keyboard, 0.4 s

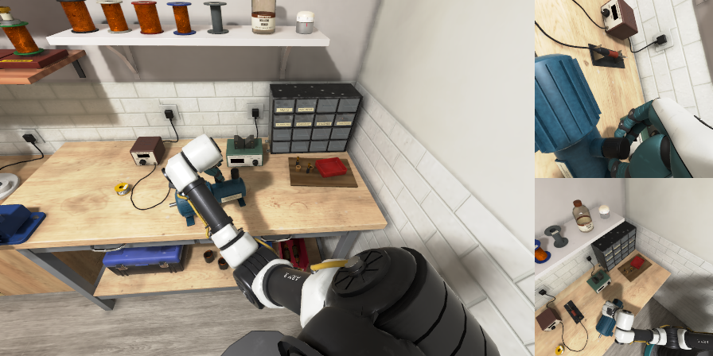R -153 502 548, 34 90 26, -62 1 79, 23, tips 15 26 124, 24 66 125, 7 62 125, -10 40 66, -21 39 60. Base. Head -46 42. Camera 1465, 1 68 73, 100 -2 0

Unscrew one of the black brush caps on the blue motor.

> d1 r1 q37 x18 thumb 1 12 -4 index -2 -8 -2 middle 0 -6 -3 ring 0 0 -4 little 1 0 -3
